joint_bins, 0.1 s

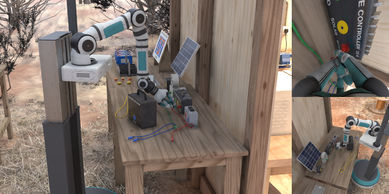R joints -42 64 114 -145 51 -124, 543 278 48, 79 9 -61, 43 -79 43, 30, tips 0 32 91, -2 -10 147, -6 8 147, -16 22 108, 18 5 106. Torso joints 872. Base. Camera 719 -1948 897, -15 93 -33, 99 16 -1

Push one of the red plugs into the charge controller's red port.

128 128 127 128 127 127 43 128 128 128 128 128 128 128 128 128 128 128 128 128 128 128 128 128 128 128
